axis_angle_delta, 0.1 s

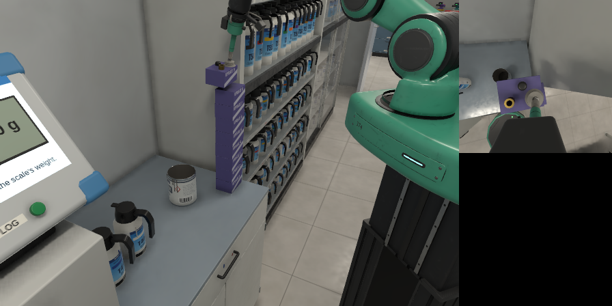R 199 -667 512, 5 -32 -95, -75 -64 18, 0. Camera 563 440 816, -28 -82 -49, -95 31 1

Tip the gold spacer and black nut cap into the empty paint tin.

position: 5.0 0.0 0.2; rotation: -0.70 -0.37 -0.61 3.3
